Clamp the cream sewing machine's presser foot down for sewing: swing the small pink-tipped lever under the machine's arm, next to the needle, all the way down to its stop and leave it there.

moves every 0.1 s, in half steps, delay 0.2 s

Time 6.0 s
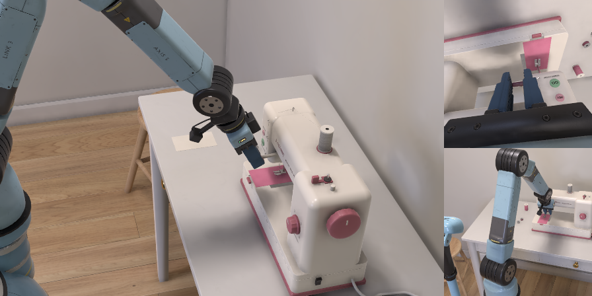C538 R528765579544589513472500596021e426633560

R504520500
R504514502
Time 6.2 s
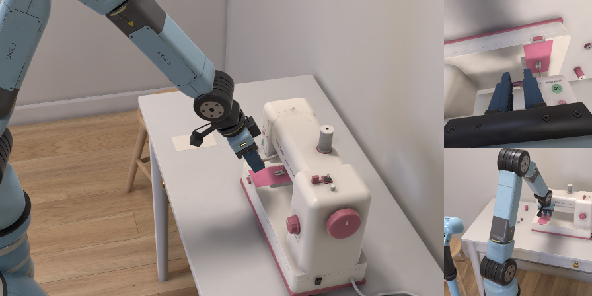C538 R528768579544589513472500596021e428634559

R504512502
R502508501
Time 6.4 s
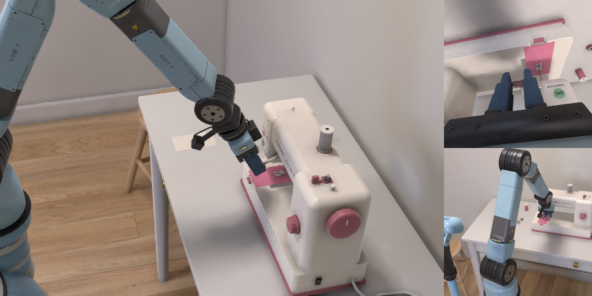C538 R529770579544589513472500596021e430635559

R502506501
R500504500
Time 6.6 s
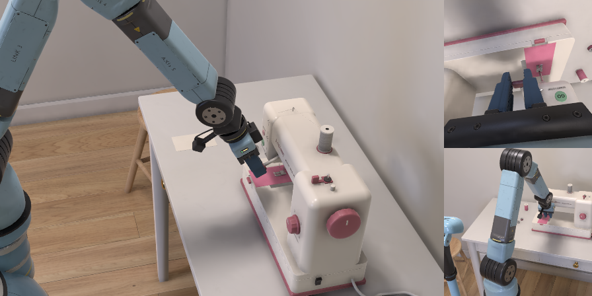C538 R530772579544589513472500596021e432636559

R500504500
R500502500
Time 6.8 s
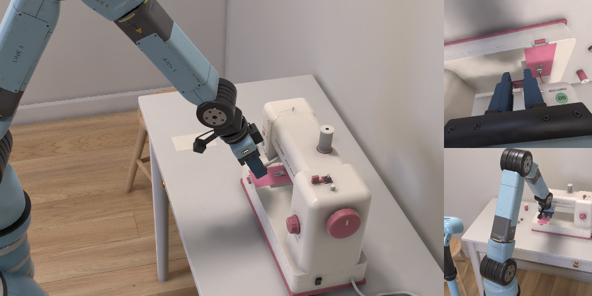C538 R530773579544589513472500596021e432636559

R500504500
R500504500
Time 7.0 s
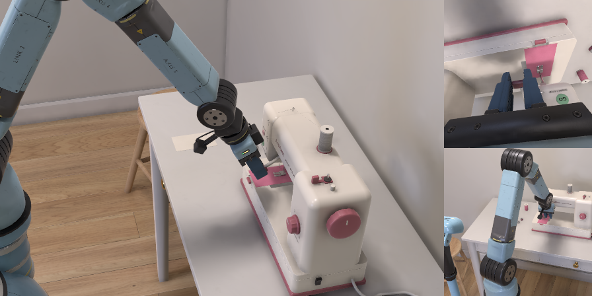C538 R530773579544589513472500596021e433636559

R500504500
R500504500
